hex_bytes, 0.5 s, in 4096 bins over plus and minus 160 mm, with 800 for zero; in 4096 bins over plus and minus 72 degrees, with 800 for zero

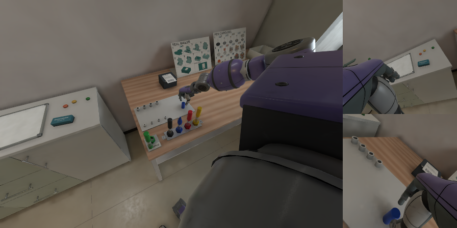R 81 520 544, 0 100 0, -65 0 76, 20, tips 15 23 124, 15 72 125, 6 44 74, -10 40 66. L -469 133 18, 0 100 0, 71 0 -71, 96, tips 15 12 123, 21 -106 124, 4 -106 125, -13 -107 122. Base. Head -45 50. Camera 578, 0 77 64, 100 0 0

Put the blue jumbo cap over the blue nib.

7FE7F68E2800800800CA3800800800800800800800800800800800800800800800800800800000800800800800800800800800800800800800800800800800800
